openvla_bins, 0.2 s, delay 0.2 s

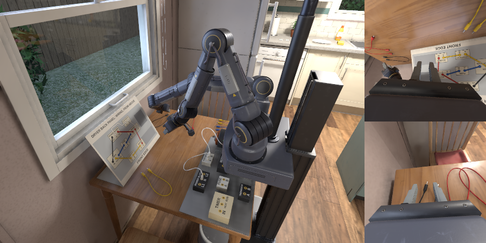R -118 -83 1507, 26 17 95, 93 21 -29, 41. L -78 49 1105, -46 43 78, -67 40 -62, 19. Base. Camera 837, 2 -83 -56

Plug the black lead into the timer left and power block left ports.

128 136 138 128 130 129 73 128 128 128 128 128 128 45 128 128 128
